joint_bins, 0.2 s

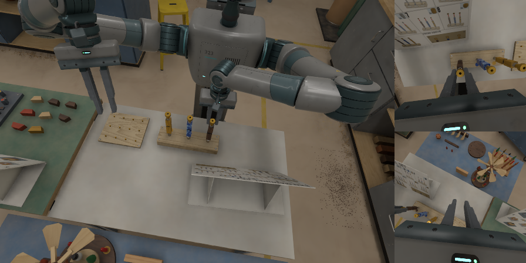R joints 124 57 -79 110 -72 101 38, 533 -302 1289, 37 13 -92, 34 -94 0, 25. L joints 116 14 -96 133 -71 73 -61, 344 0 1038, 0 0 -100, 6 -100 0, 24. Torso joints 684. Base. Camera 847 -40 1756, -52 -2 -85, -15 99 7

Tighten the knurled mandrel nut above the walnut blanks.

128 128 128 128 128 128 128 49 119 128 136 128 125 138 49 0 129 128 128 128
